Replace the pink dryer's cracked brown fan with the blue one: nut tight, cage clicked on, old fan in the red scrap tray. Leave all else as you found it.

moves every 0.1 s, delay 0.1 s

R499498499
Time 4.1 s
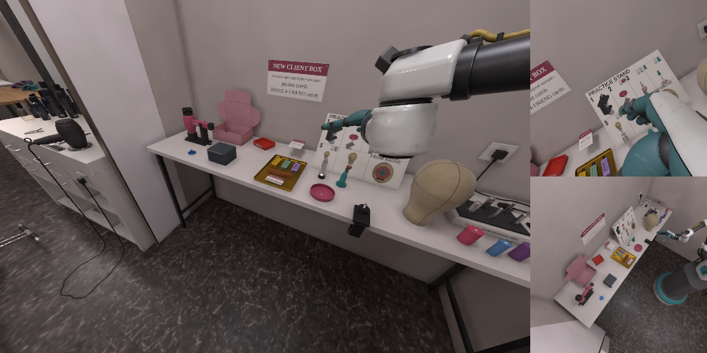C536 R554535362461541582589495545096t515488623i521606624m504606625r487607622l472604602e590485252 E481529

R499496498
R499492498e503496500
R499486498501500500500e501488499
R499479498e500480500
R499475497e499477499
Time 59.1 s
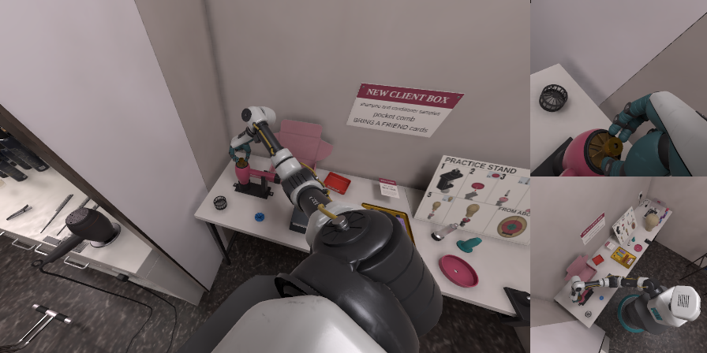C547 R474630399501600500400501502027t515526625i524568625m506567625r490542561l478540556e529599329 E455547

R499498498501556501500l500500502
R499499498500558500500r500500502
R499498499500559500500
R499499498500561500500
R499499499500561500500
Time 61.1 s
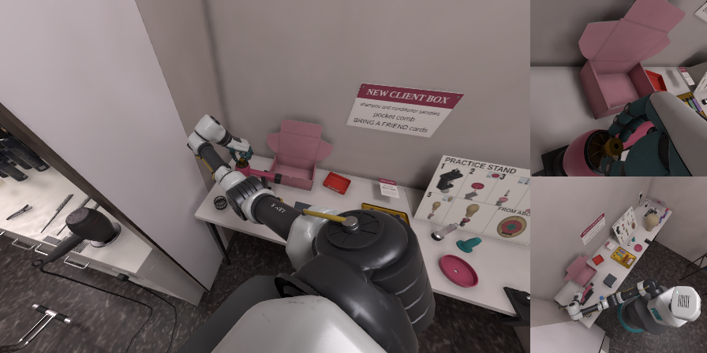C547 R474630399500600500592500540025t515527625i524566625m506566625r490540566l479539560e490594319 E455547

Rt500501500i500495500m500495500
Rt500500499i500495500m500499500
Rt500506498i499498499m500498499
R500498499500499500500t501514496i499497498m500496497r500500498l500500498
R500498498500496500500t501518495i499496498m500494497r500500497l501500497
R500498498500481500500t501514496m500495498
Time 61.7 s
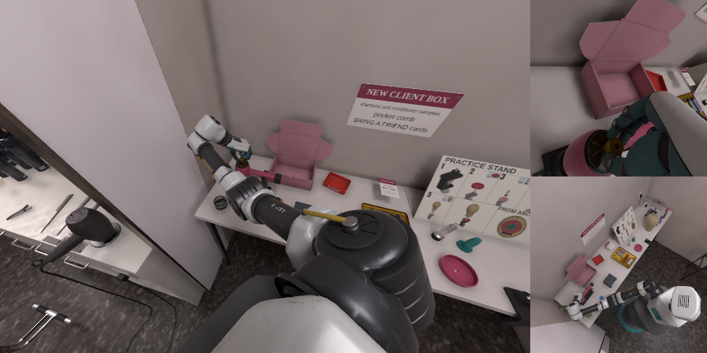C547 R474630399500600500591500541015t515532624i524561625m506562625r490540565l478539559e490594319 E455547

R501497499500464500500r500500497l501501497
R501497499500450500500i499494498r500500497
R501498499501443500500m500494498l500500498
R501498499501440500500t500514496i499493498r500500497l500500498
R500498499501439500500t500515495m500493497l500500498
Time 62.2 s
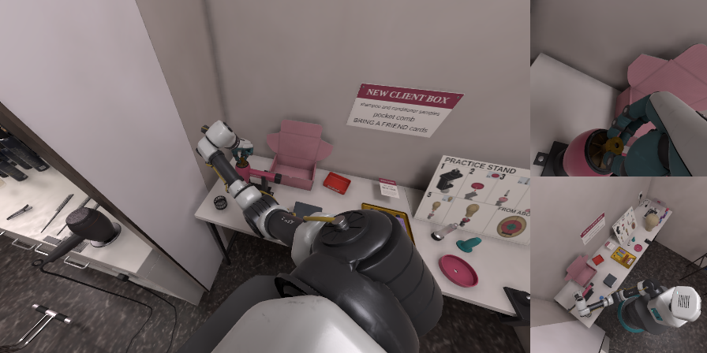C547 R475630400500600500544500590014t516532624i524561625m506561625r490540561l479540555e501608313 E455547

R500498499500439500500t500516495i498493498r500501497l500501498
R500498499500439501500l500501498
R499498499500439501500r500501498l500501498
R499498498500438501500r500501498l500501498
R499498498500441501500
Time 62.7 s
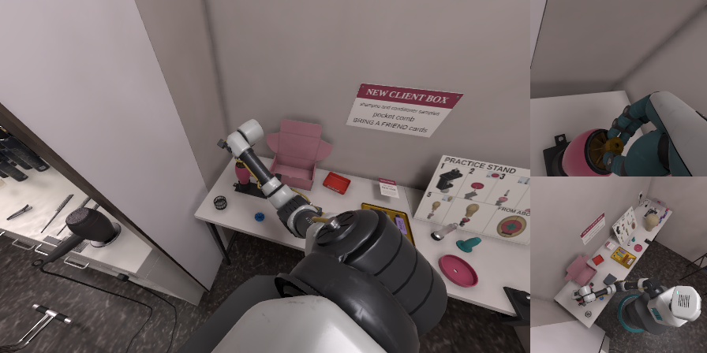C547 R474630400501600500447500585014t516532624i523561625m506561625r490541557l478541552e525612316 E455547

R500497499500443501500
R499497499499444501500r499502499
R499498499499445500500
R499498499499448500500
R499497499500459501500
